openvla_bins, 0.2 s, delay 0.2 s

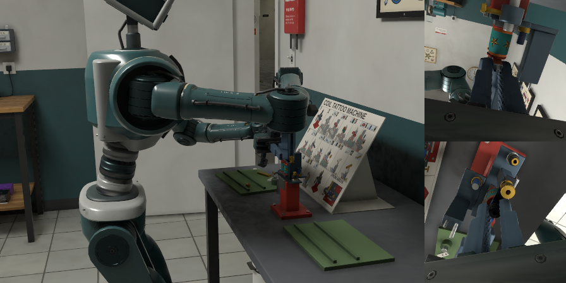R 211 35 1478, 2 98 21, -64 17 -75, 12. L 203 38 1523, 20 37 -91, 98 -7 19, 9. Base. Camera 1379, -3 -98 -22

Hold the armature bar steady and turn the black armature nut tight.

129 128 128 129 210 147 0 128 128 128 128 128 128 14 128 128 128
